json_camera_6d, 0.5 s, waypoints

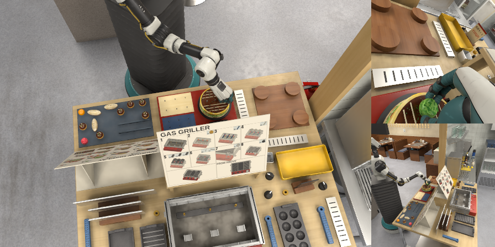R 182 -126 1604, 3 37 93, 81 53 -24, 24, tips 16 26 124, 24 65 126, 7 65 125, -10 43 56, -22 42 51. Base. Camera 1538, -2 -37 -93
{"arm": {"position": [0.182, -0.126, 1.604], "rotation": [0.582, -0.762, 0.284, 0.812, 0.533, -0.235], "gripper": 0.024, "thumb": [0.016, 0.026, 0.124], "index": [0.024, 0.065, 0.126], "middle": [0.007, 0.065, 0.125], "ring": [-0.010, 0.043, 0.056], "little": [-0.022, 0.042, 0.051]}, "base": [0.000, 0.000, 0.000]}

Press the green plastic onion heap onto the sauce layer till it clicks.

{"arm": {"position": [0.182, -0.123, 1.613], "rotation": [0.583, -0.762, 0.284, 0.812, 0.534, -0.235], "gripper": 0.009, "thumb": [0.016, 0.038, 0.121], "index": [0.022, 0.058, 0.124], "middle": [0.006, 0.060, 0.124], "ring": [-0.010, 0.043, 0.056], "little": [-0.021, 0.042, 0.051]}, "base": [0.000, 0.000, 0.000]}
